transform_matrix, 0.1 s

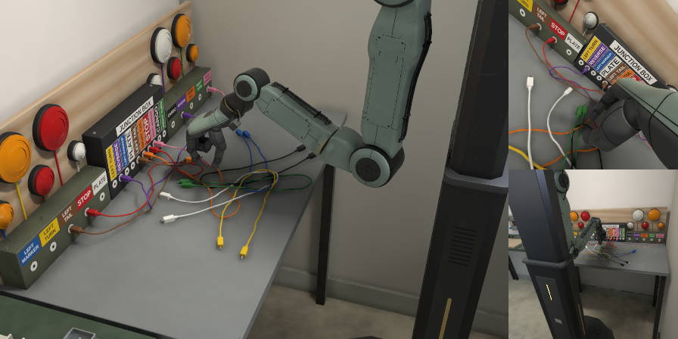R 526 -52 81, 0 -4 -100, 100 5 0, 11, tips 19 35 148, 21 77 150, 8 53 89, -13 48 80. Base. Camera -56 1116 880, 30 -79 -54, -94 -35 -1
matrix: -0.045 0.999 0.004 0.526 0.998 0.046 -0.037 -0.052 -0.038 0.002 -0.999 0.081; gripper: 0.011; thumb: 0.019 0.035 0.148; index: 0.021 0.077 0.150; middle: 0.008 0.053 0.089; ring: -0.013 0.048 0.080
base: 0.000 0.000 0.000

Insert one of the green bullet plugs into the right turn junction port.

matrix: -0.192 0.981 0.019 0.529 0.979 0.193 -0.061 -0.070 -0.063 0.007 -0.998 0.081; thumb: 0.019 0.036 0.148; middle: 0.008 0.052 0.089
